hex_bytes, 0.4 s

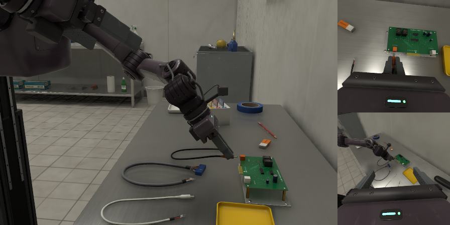R -94 27 495, 62 50 60, 71 -4 -70, 110. L 157 331 758, 61 79 -8, -14 0 -99, 9. Camera 1201, 0 28 96, 100 0 0

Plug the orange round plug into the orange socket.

7FF8007FF8008008000008127FD8198077F97FFFFF
